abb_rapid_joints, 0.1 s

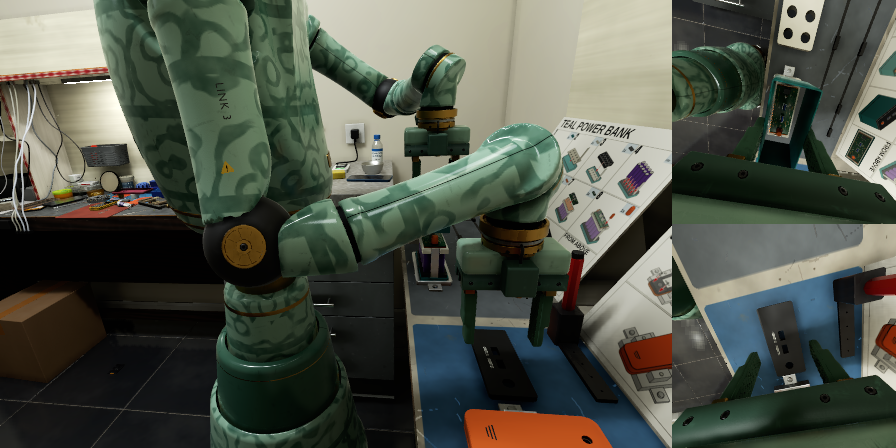R joints 5 15 -7 107 147 133 -120, 360 -275 50, 1 0 -100, 99 -13 1, 68. L joints 57 14 -78 106 100 -126 31, 342 7 160, 0 1 -100, 99 -16 0, 51. Torso joints 430. Base. Camera 172 -648 338, -3 94 -33, 100 1 -6
T_ROB_R: MoveAbsJ [4.5,15.2,-6.7,106.6,146.9,132.6,-120.3], vmax, fine, tool0;
T_ROB_R: g_MoveTo 68.2;
T_ROB_L: MoveAbsJ [56.9,14.0,-78.2,106.2,100.5,-126.1,30.6], vmax, fine, tool0;
T_ROB_L: g_MoveTo 50.9;
Set_torso [429.9];
Set_base [0.0,0.0,0.0];

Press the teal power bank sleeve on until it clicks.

T_ROB_L: MoveAbsJ [55.2,13.1,-78.6,105.0,97.6,-124.6,30.7], vmax, fine, tool0;
T_ROB_L: g_MoveTo 42.2;
Set_base [-0.1,0.0,0.0];
